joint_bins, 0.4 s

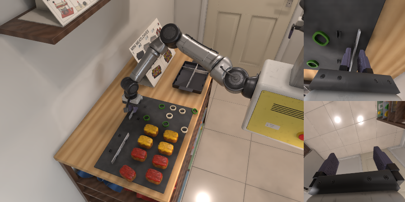R joints 104 8 -89 65 -79 98 -121, 598 5 300, 0 0 -100, 0 100 0, 94. L joints 131 65 90 96 74 52 31, -85 722 46, 0 0 -100, -10 99 0, 21. Torso joints 412. Base. Camera -783 178 992, 60 36 -72, 47 -88 -5

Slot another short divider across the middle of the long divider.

128 128 128 128 128 128 128 255 128 132 133 125 129 123 128 42 128 128 128 128
